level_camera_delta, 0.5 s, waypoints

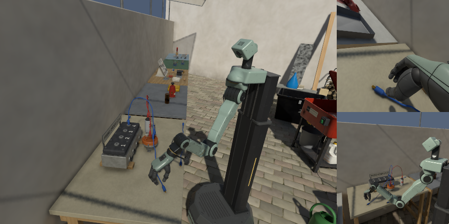R -10 809 868, 0 100 0, -94 0 -33, 26, tips 19 33 149, 30 79 150, 8 78 150, -13 49 79. Base. Camera 870, 2 40 91, 100 -4 0

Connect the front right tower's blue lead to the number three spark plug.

R520544494501500500501t500500500i500501500m500500500r500500500 B500500500
